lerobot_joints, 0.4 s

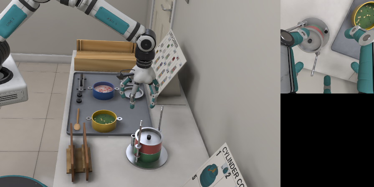R joints 32 32 87 0 61 -67, 560 -318 252, -1 0 -100, 82 57 0, 117, tips 0 -67 147, 63 -21 147, 39 53 147, -39 53 147, -63 -21 147. Torso joints 697. Base. Camera -69 -1286 997, 46 71 -53, 87 -49 9
{"j1.pos": 32.4, "j2.pos": 31.6, "j3.pos": 87.1, "j4.pos": -0.2, "j5.pos": 61.4, "j6.pos": -66.9, "grip.pos": 74, "thumb_x.pos": 0.0, "thumb_y.pos": -67.3, "thumb_z.pos": 146.9, "index_x.pos": 63.1, "index_y.pos": -20.6, "index_z.pos": 146.8, "middle_x.pos": 38.8, "middle_y.pos": 53.3, "middle_z.pos": 146.8, "ring_x.pos": -38.9, "ring_y.pos": 53.4, "ring_z.pos": 146.8, "little_x.pos": -63.1, "little_y.pos": -20.6, "little_z.pos": 147.0, "t1.pos": 697.1, "forward.pos": 0.0, "left.pos": 0.0, "turn_left.pos": 0.0}

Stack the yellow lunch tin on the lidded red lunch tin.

{"j1.pos": 27.4, "j2.pos": 26.6, "j3.pos": 100.5, "j4.pos": 0.1, "j5.pos": 53.2, "j6.pos": -96.5, "grip.pos": 96, "thumb_x.pos": 0.0, "thumb_y.pos": -84.6, "thumb_z.pos": 146.9, "index_x.pos": 81.6, "index_y.pos": -26.0, "index_z.pos": 146.4, "middle_x.pos": 50.1, "middle_y.pos": 68.4, "middle_z.pos": 146.5, "ring_x.pos": -49.8, "ring_y.pos": 68.5, "ring_z.pos": 146.5, "little_x.pos": -80.9, "little_y.pos": -25.9, "little_z.pos": 146.7, "t1.pos": 697.1, "forward.pos": 0.0, "left.pos": 0.0, "turn_left.pos": 0.0}
